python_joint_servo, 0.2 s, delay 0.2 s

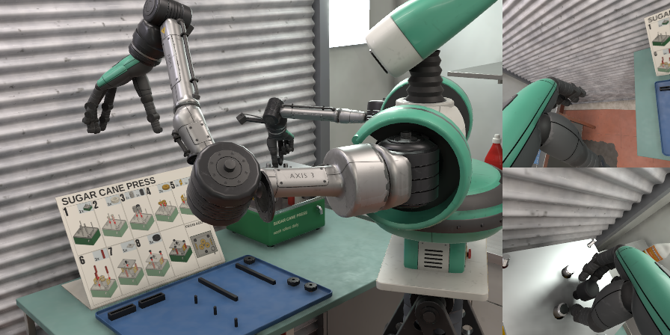R joints 59 67 -54 67 37 -84 80, 492 -641 231, 0 -5 -100, 14 -99 5, 33, tips 15 23 124, 23 71 125, 6 70 126, -10 40 65, -21 39 59. L joints 89 41 -44 95 62 -109 38, 504 207 526, 0 0 -100, -100 0 0, 96, tips 15 12 123, 21 -106 124, 4 -106 125, -13 -107 122, -28 -104 102. Torso joints 447. Base. Camera -77 1163 739, 33 -91 -26, -94 -33 -4
right.servo_j([1.031, 1.170, -0.944, 1.176, 0.650, -1.469, 1.392])
right.gripper.move(0.033)
right.move_thumb(0.015, 0.023, 0.124)
right.move_index(0.023, 0.071, 0.125)
right.move_middle(0.006, 0.070, 0.126)
right.move_ring(-0.010, 0.040, 0.065)
right.move_little(-0.021, 0.039, 0.059)
left.servo_j([1.551, 0.714, -0.773, 1.661, 1.089, -1.899, 0.668])
left.gripper.move(0.096)
left.move_thumb(0.015, 0.012, 0.123)
left.move_index(0.021, -0.106, 0.124)
left.move_middle(0.004, -0.106, 0.125)
left.move_ring(-0.013, -0.107, 0.122)
left.move_little(-0.028, -0.104, 0.102)
torso.move(0.447)
base.move(0.000, 0.000, 0.000)

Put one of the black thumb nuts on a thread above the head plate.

right.servo_j([1.068, 1.178, -0.926, 1.191, 0.649, -1.515, 1.358])
right.move_little(-0.021, 0.039, 0.060)
